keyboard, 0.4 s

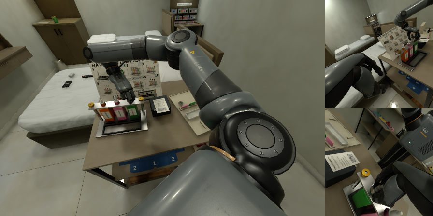R -176 395 431, 0 100 0, 60 0 -80, 27, tips 16 25 124, 25 68 125, 6 69 124, -13 40 64. L -629 261 149, 34 94 6, -15 12 -98, 12, tips 17 -26 124, 25 -67 125, 6 -44 75, -13 -40 66. Base. Head -38 48. Camera 564, 0 74 67, 100 0 0

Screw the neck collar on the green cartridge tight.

R> d1 f1 e45 x15 thumb 1 5 -2 index 0 -3 -1 middle 0 -3 -1 ring 0 0 -4
